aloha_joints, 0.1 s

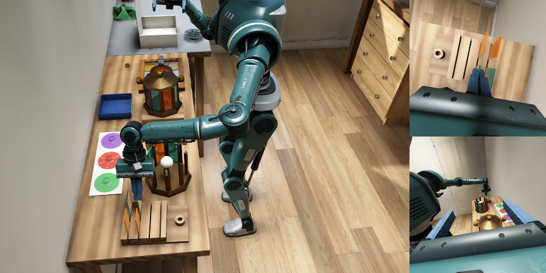R joints 19 32 13 124 -60 84 -39, 347 -159 387, 3 100 -7, 100 -3 8, 110. L joints 54 71 -60 78 -124 86 97, 452 595 118, 1 41 -91, 100 -1 0, 2. Torso joints 492. Base. Camera 286 1304 1033, -4 -73 -69, -100 6 0
[0.947, 1.235, -1.050, 1.362, -2.164, 1.495, 1.690, 0.02, 0.338, 0.559, 0.229, 2.165, -1.051, 1.472, -0.682, 1.00, 0.492, 0.000, 0.000, 0.000]

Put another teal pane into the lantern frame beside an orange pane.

[0.995, 1.267, -1.022, 1.406, -2.149, 1.554, 1.647, 0.04, 0.337, 0.559, 0.229, 2.165, -1.051, 1.472, -0.682, 1.00, 0.492, 0.000, 0.000, 0.000]
